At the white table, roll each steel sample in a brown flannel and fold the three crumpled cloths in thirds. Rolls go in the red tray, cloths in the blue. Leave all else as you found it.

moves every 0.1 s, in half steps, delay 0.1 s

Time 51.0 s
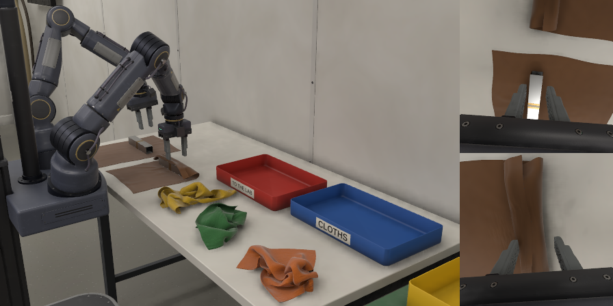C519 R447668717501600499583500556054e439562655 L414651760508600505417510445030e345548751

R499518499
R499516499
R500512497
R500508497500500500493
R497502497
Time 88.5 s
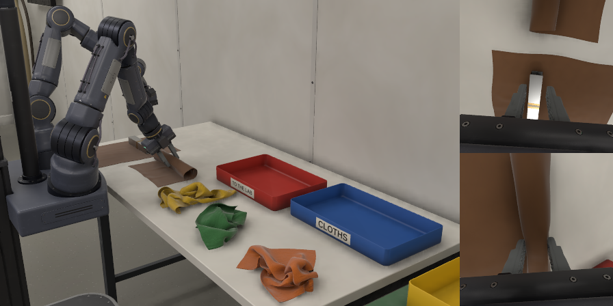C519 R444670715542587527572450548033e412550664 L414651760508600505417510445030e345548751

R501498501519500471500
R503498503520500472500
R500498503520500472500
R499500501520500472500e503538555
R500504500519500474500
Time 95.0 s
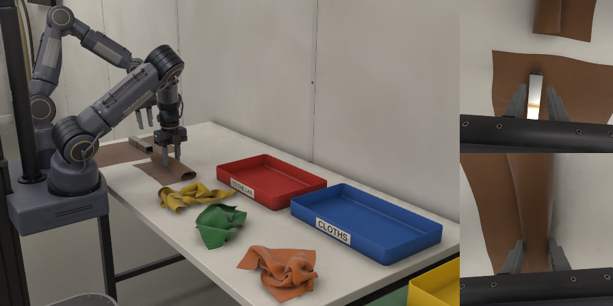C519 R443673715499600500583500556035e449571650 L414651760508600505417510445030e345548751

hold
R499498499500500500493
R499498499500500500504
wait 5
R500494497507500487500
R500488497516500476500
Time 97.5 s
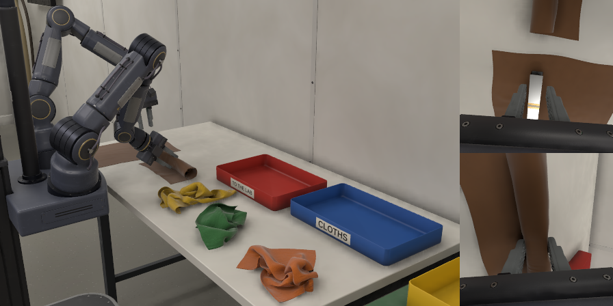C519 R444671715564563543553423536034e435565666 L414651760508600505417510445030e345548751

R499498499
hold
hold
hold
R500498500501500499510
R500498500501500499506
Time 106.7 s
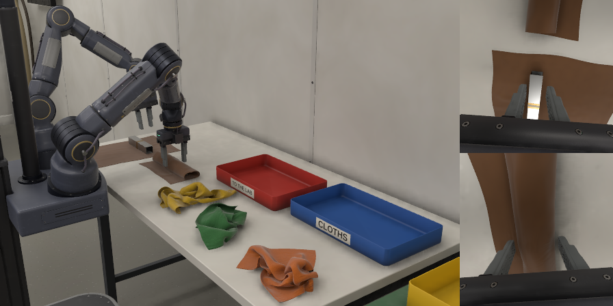C519 R445673716500600500583500556066e447570651 L414651760508600505417510445030e345548751

hold
R499500499500500500493
hold
R499500499500500500494
hold
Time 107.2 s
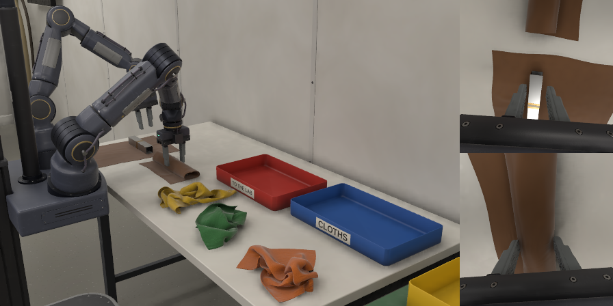C519 R445673716500600500583500556046e447570651 L414651760508600505417510445030e345548751

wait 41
R499498499501500499493
hold
R499498499500500500500
R499498499500500500504
R499500499500500500493
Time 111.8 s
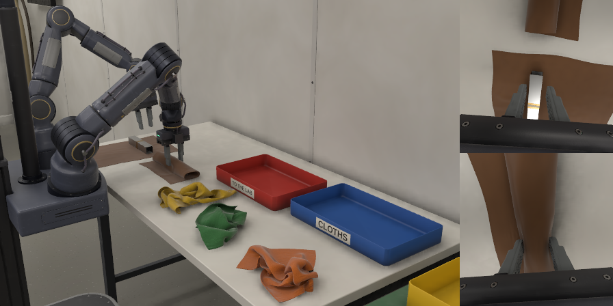C519 R445673716500600500583500556039e447569651 L414651760508600505417510445030e345548751

hold
hold
hold
hold
R500498500500500500493
hold
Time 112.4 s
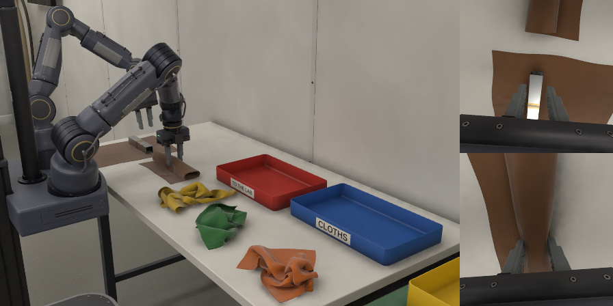C519 R445673716500600500583500556034e447570651 L414651760508600505417510445030e345548751

R499498499500500500493
R499498499500500500504
hold
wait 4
R500494497509500486500
R500490497518500475500
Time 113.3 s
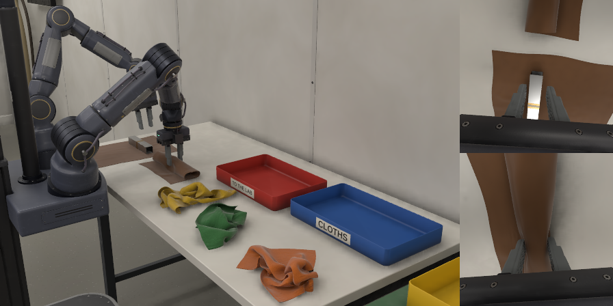C519 R445673716501600501583499556033e447570651 L414651760508600505417510445030e345548751

R497488497520500469500
R496490498519500471500
R496494498520500469500
R497494497520500469500
R497494497520500469500e460476522
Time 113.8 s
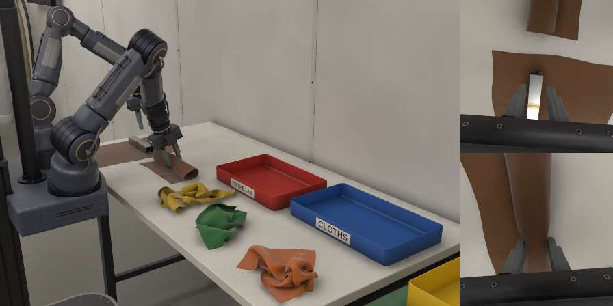C519 R445671716527594518578467553033e437559652 L414651760508600505417510445030e345548751

R497494497519500471500
R497496497519500471500
R497498497520500469500
R499498499520500469500
R500498500520500469500
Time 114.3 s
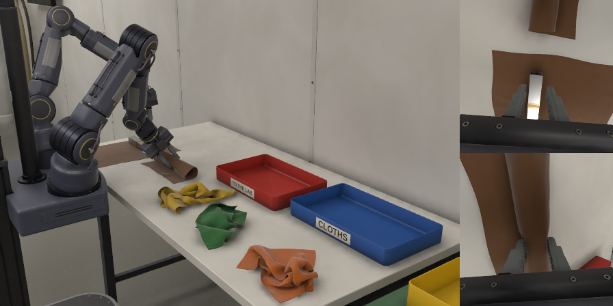C519 R444671715551579534566439545033e430556658 L414651760508600505417510445030e346548751

R499498501522500468500
R497500500522500468500
R497502500522500471500
R499506499520500472500
R499504499513500482500
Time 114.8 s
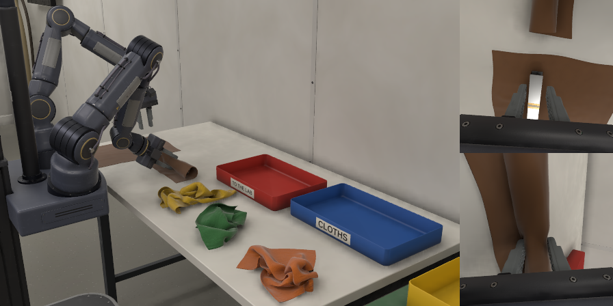C519 R444672716569556546546417531033e432566671 L414651760508600505417510445030e345548751

hold
hold
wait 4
R501498499500500500510
R501498499500500500506
hold
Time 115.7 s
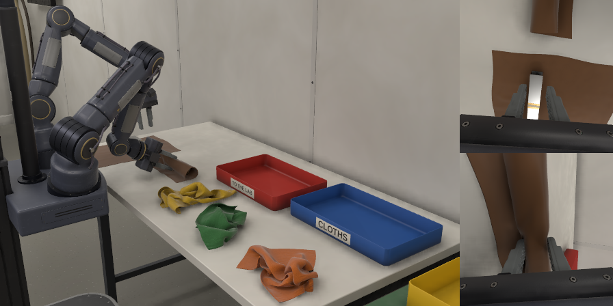C519 R444672716572550549541413528033e432571677 L414651760508600505417510445030e346548751

hold
R492500494
R487498490
R485490490
R486484488499502501528
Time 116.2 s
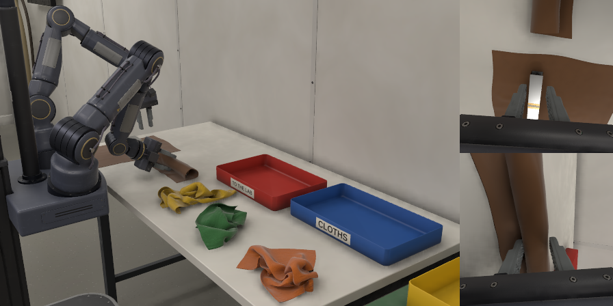C519 R443671715572550549541413528039e431571677 L414651761508600505417510445030e346548751

R490480490491502511500
R494478494484500524500
R497474497480500531500
R496472496477500533500
R496478496478500535500
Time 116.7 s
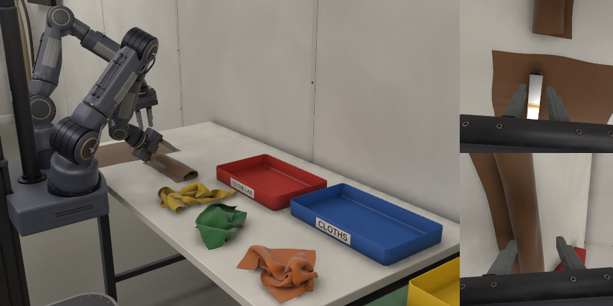C519 R441666713563566541555425537067e429559664 L414651760508600505417510445030e345548751

R496484498479500533500
R497494497480500531500
R499500499481500529500
R500502500482500528500
R500504500482500528500
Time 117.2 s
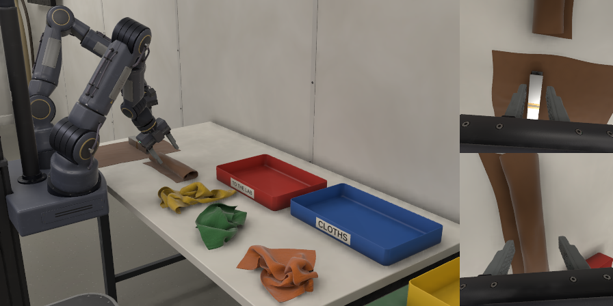C519 R441664713540588527573452548067e427551650 L414651760508600505417510445030e346548751

R503502500481500529500
R503502500480498531500
R503504503481498529500
R506504503481500529500
R506502503481500529500
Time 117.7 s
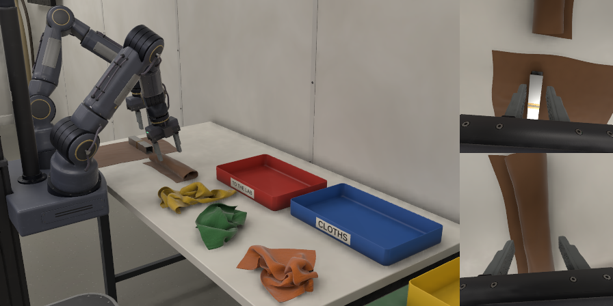C519 R442664714516598511582481554067e435556647 L414651760508600505417510445030e346548751

R506500503482500528500
R504498502488500517500
R500498500
hold
hold
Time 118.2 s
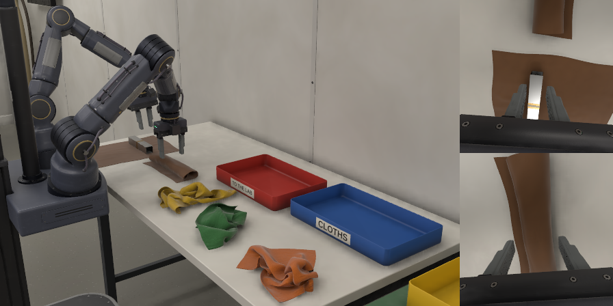C519 R443664715500600500583500555067e443563649 L414651760508600505417510445030e345548751

R500516497
R501530499
R500534500
R499528499
R499520499
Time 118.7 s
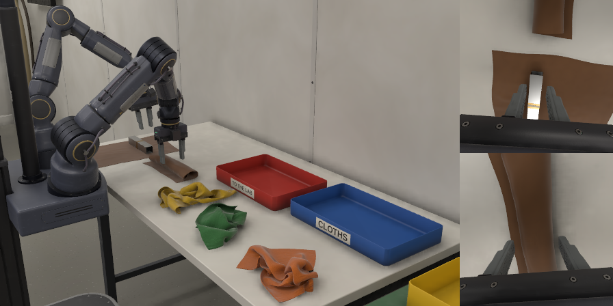C519 R443670715500600500583500555067e444565651 L414651760508600505417510445030e345548751

R500510497
R499504499
hold
R499500499
R499500499500500500493
hold
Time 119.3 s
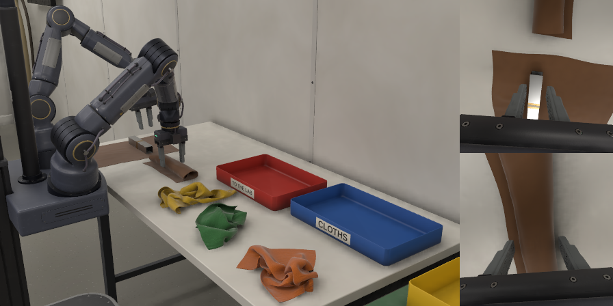C519 R443673715500600500583500555067e444567652 L414651760508600505417510445030e345548751

hold
hold
hold
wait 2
R499498499501500499493
hold
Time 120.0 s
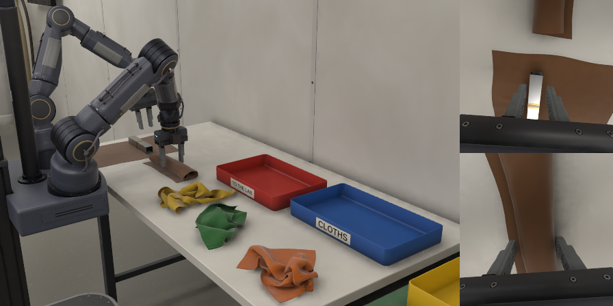C519 R443673715500600500583500555060e444567652 L414651760508600505417510445030e345548751

R499498499500498500493
hold
hold
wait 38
R499498499500500500493
hold
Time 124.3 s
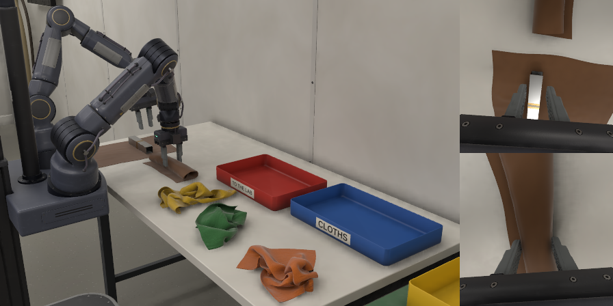C519 R443673715500600500583500556046e444567652 L414651760508600505417510445030e345548751

hold
R499500499500500500493
hold
R499500499500500500493
hold
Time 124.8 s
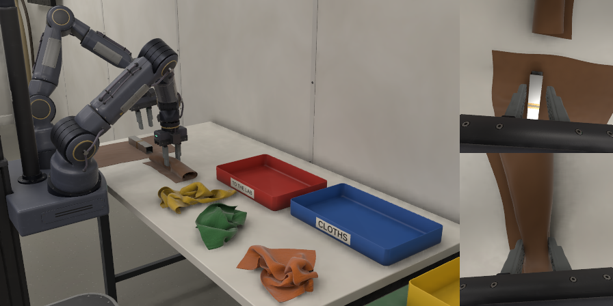C519 R443673715500600500583500556034e444567652 L414651760508600505417510445030e345548751

R499500499500500500493
R499500499500500500504
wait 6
R500494497510502487500
R500490497518502475500
R499490499520500469500
R499492501520500469500
R501492501519500471500
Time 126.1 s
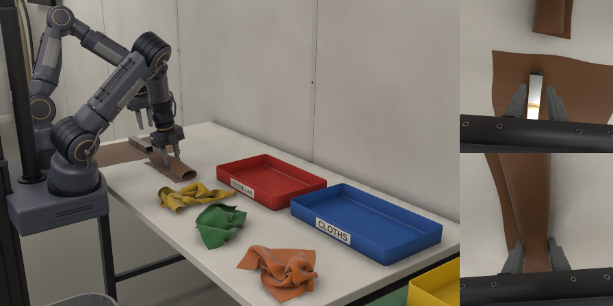C519 R443672715514598510582483555034e439560652 L414651760508600505417510445030e345548751

R501492501520500469500
R503494500519500471500
R501496499520500469500
R501496499519500471500
R501496501519500471500
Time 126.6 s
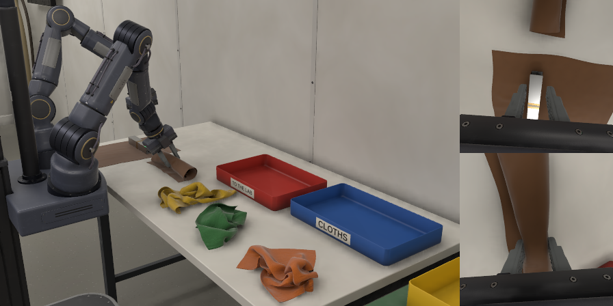C519 R444671715540588526573452549034e425553658 L414651760508600505417510445030e345548751

R503496503520500469500
R503498503522500468500
R501498501522500468500
R500500503520500469500
R499504501520500469500
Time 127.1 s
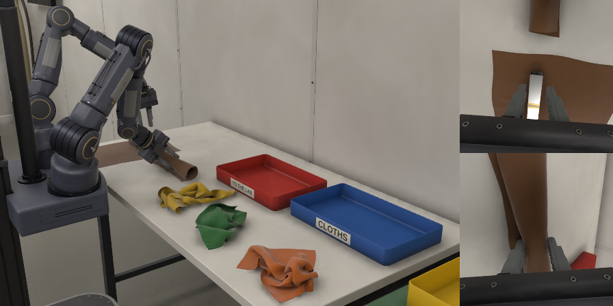C519 R445671715561568540556427538034e425558667 L414651760508600505417510445030e346548751

R499506499520500472500
R499502499513500482500
hold
hold
hold
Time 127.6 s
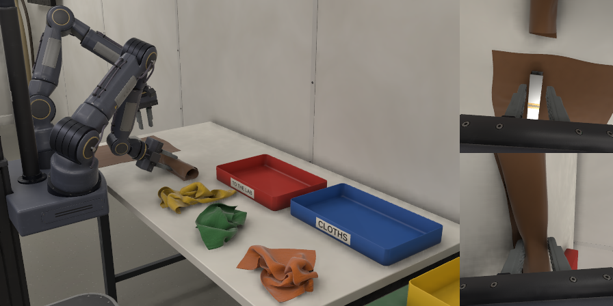C519 R445672716572550548541413528034e426569679 L414651760508600505417510445030e346548751

R501498499500500500510
R501498499500500500507
hold
hold
R494496494
R487496490
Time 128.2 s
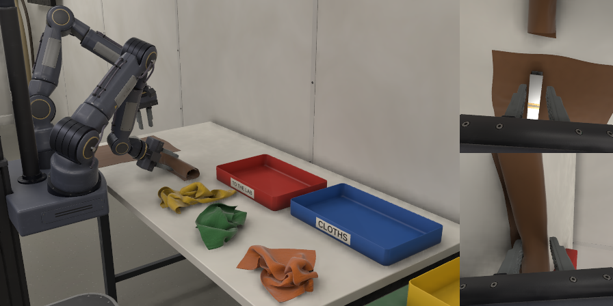C519 R445671716572550548541413528041e426568679 L414651760508600505417510445030e346548751

R483490488
R485484490499500501526
R490482493491500511500
R496480493484500524500
R497474494480502531500
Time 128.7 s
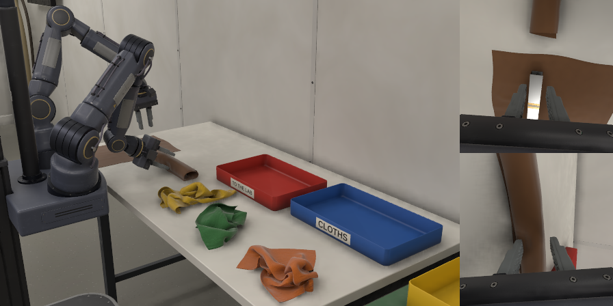C519 R442669714570553547544415530041e424564676 L414651761508600505417510445030e346548751

R496472496478500532500
R494476497479500533500
R496484496479500533500
R496494498481500532500
R497500500481500529500
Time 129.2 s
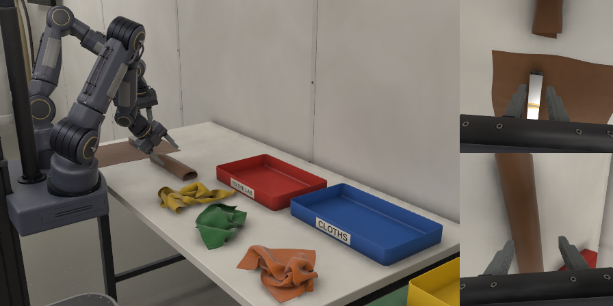C519 R441663713552579534565438544067e421549655 L414651760508600505417510445030e346548751

R500504500481500529500
R503504500481500529500
R503504500481500529500
R503502500481498529500
R504502502481498529500
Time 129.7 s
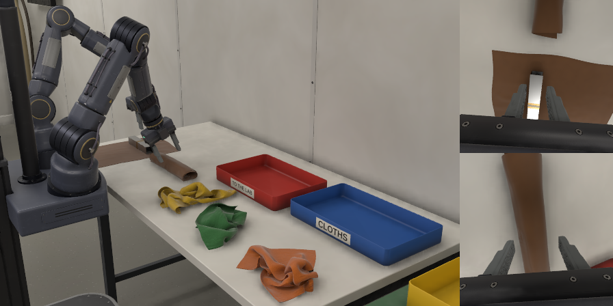C519 R442664714529594519578465552067e427551650 L414651760508600505417510445030e346548751

R504502502480500528500
R506502503481500529500
R506500503482500528500
R504500502488500517500
hold
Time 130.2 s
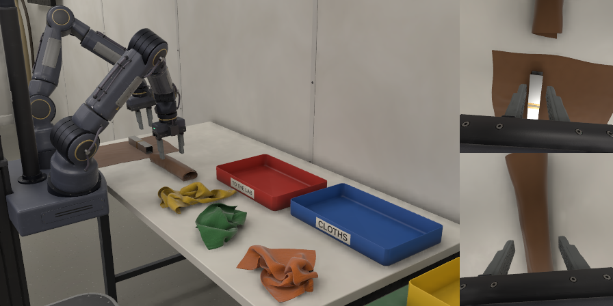C519 R444664715503600502583496555067e439560650 L414651760508600505417510445030e345548751

R499498499500500500500
hold
R499502499
R499518499
R497534500
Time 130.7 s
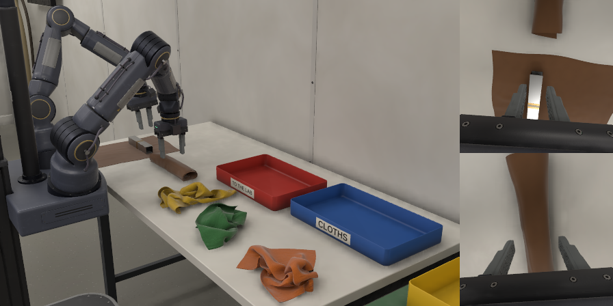C519 R444665715500600500583500555067e440561651 L414651760508600505417510445030e345548751

R497540500
R497534500
R497528500
R497522500
R499516499
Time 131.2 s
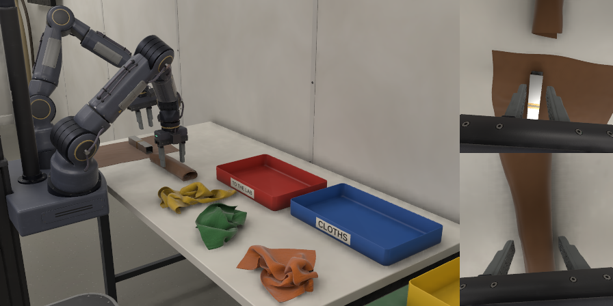C519 R443673715500600500583500555067e442565655 L414651760508600505417510445030e345548751

R499510499
hold
hold
R499498499500500500478
hold
hold
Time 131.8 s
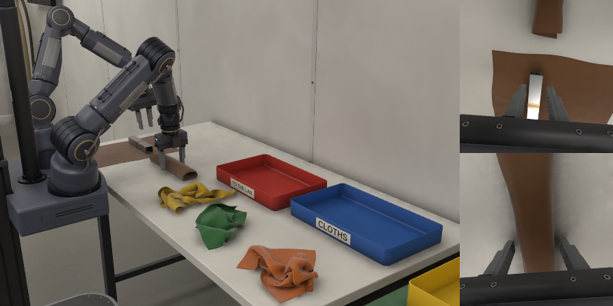C519 R443676715500600500583500555067e442566656 L414651760508600505417510445030e345548751

hold
hold
hold
R499498499500500500490
R499498499500500500490
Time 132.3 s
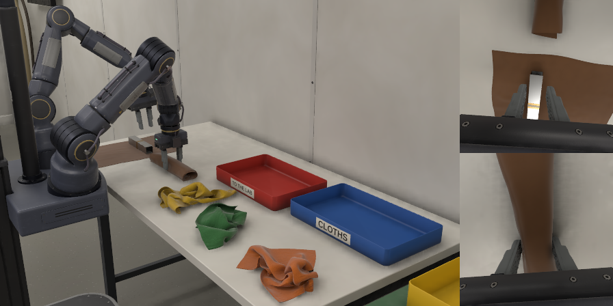C519 R443676715500600500583500555040e442566656 L414651760508600505417510445030e345548751

R500500500500500500490
R499500499500500500490
R499500499500500500490
R499500499501500499490
R499500499501500499490
hold
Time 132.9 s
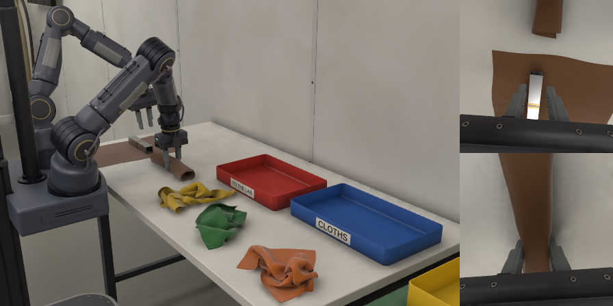C519 R443676715500600500583500555034e442566656 L414651760508600505417510445030e345548751

hold
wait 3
R499484499
R500466497
R503456497
R504456496
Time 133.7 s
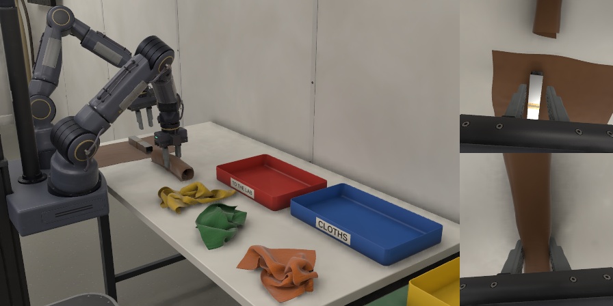C519 R443673715500600500583499556034e441564654 L414651760508600505417510445030e345548751

R507456496
R509458495
R516456490
R523456486
R533456480
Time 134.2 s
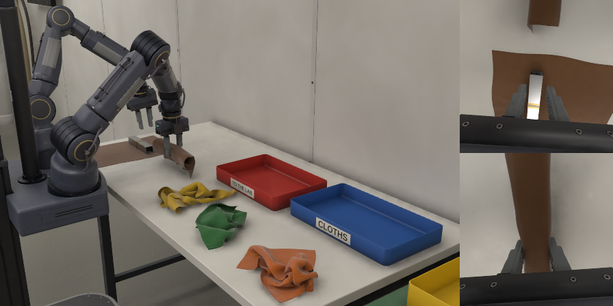C519 R446662714501600500583499556034e439560649 L414651760508600505417510445030e345548751

R542456474
R550460471
R553464469
R556472466500500500500
R556480463
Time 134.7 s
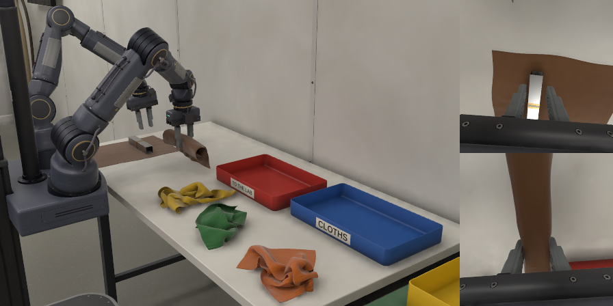C519 R457652708500600500583500556034e439557640 L414651760508600505417510445030e345548751

R552490464
R547494466
R546496464
R548498463
R550498463
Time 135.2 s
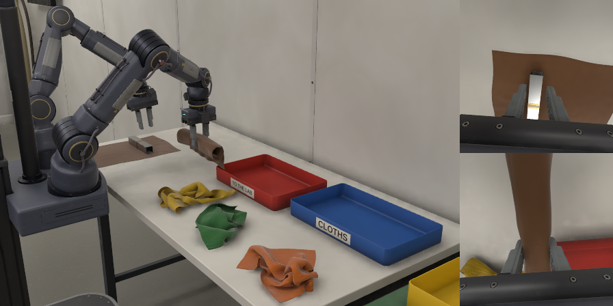C519 R471650699500600500583500556034e441558634 L414651760508600505417510445030e345548751

R549498464
R549498461
R549498459
R550498457
R550498460
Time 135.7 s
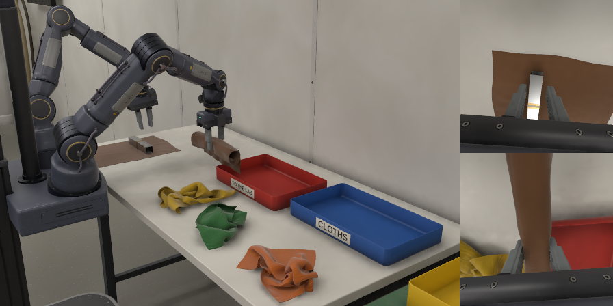C519 R485650689500600500583500556034e444560629 L414651760508600505417510445030e345548751

R553498457
R553498454
R552500453
R552500453
R555498453
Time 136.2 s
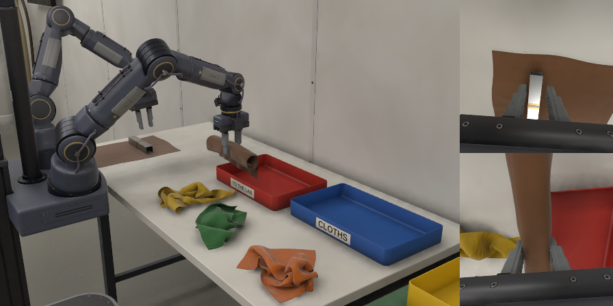C519 R499650678500600500583500556034e447564625 L415651760508600505417510445030e345548751

R553498452
R555500450
R551500452
R532498470
hold
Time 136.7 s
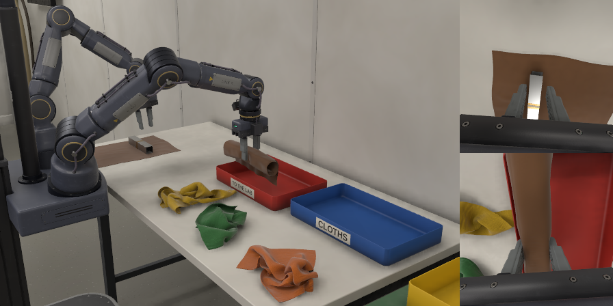C519 R513651665500600501583500556034e451569622 L415651760508600505417510445030e345548751

hold
hold
hold
hold
hold
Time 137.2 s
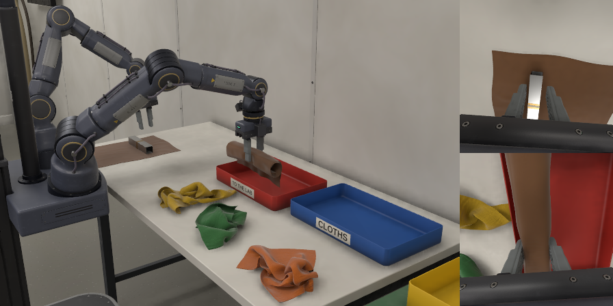C519 R515651664500600500583500556034e452570622 L415651760508600505417510445030e345548751

R497496503
hold
hold
hold
hold
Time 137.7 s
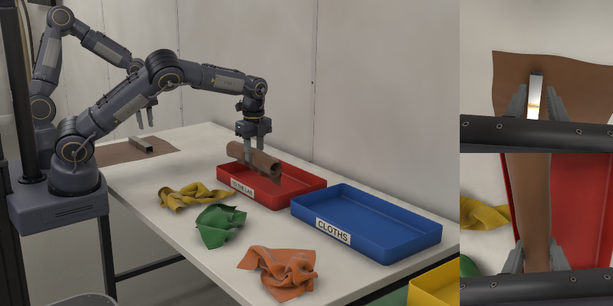C519 R515651664500600500583500556034e452570622 L415651760508600505417510445030e345548751

hold
hold
hold
hold
hold
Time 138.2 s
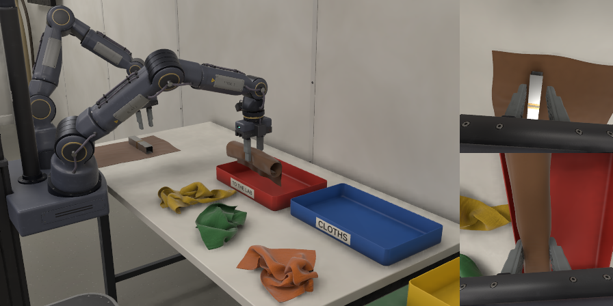C519 R515651664500600500583500556034e452570622 L415651760508600505417510445030e345548751

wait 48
R496510496
R493524493
R494530494
R496528496
R497526497
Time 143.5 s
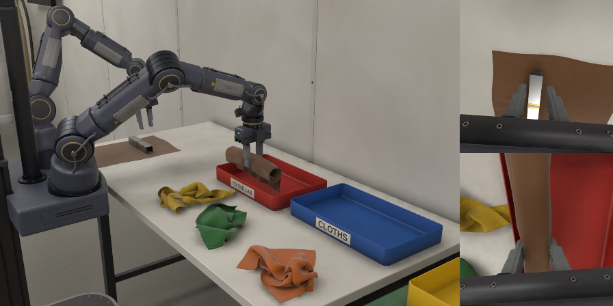C519 R514656663500600500583500556034e452571621 L415651760508600505417510445030e345548751

R496524498
R499522501
R501518501
R504518504
R507518507
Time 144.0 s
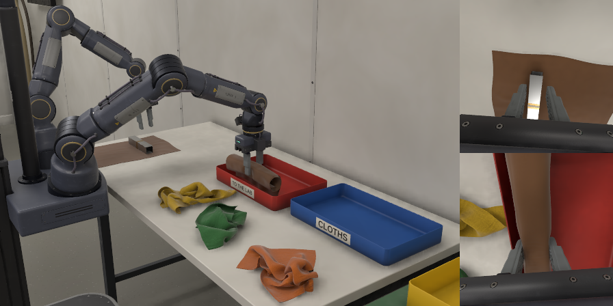C519 R515663663500600500583500556034e454573622 L415651760508600505417510445030e345548751

R508518509
R511516509
R515516510
R517516512
R517518512
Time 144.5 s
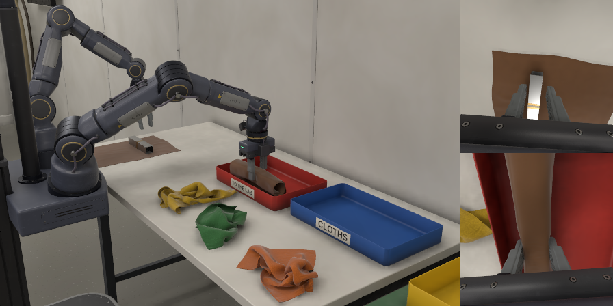C519 R518668666500600500583500556034e457578624 L415651760508600505417510445030e345548751

R517518512
R515516510
R513514510
R508510506
R504506504
